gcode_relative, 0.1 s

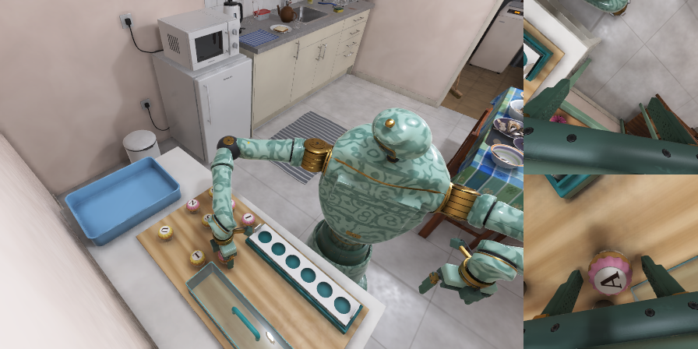R 472 -416 848, 1 0 -100, 62 79 1, 83. L 381 243 1023, 0 0 -100, -21 98 0, 110. Base. Camera 860 -144 1770, -64 -25 -72, -41 91 5

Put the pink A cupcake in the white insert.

T1 G91 G1 X0.0 Y0.0 Z0.0 A0.0 B0.0 C0.0 S61.3
